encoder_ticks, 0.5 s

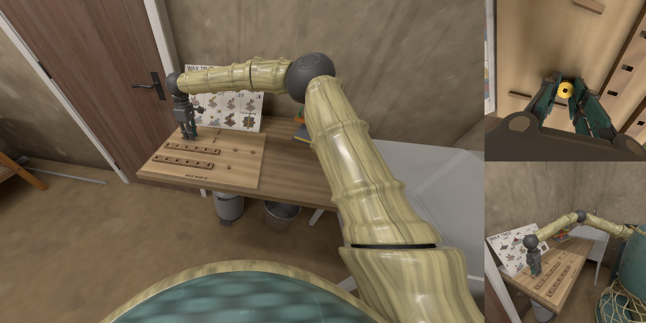R joints 111 1 68 71 -62 -78 -12, 803 210 30, 0 1 -100, -97 25 1, 24. Torso joints 464. Base. Camera 133 -5 477, 72 -4 -69, -6 -100 0
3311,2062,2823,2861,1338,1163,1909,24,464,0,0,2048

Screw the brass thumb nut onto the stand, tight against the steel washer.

3335,2110,2850,2893,1335,1127,1772,0,465,0,0,2048
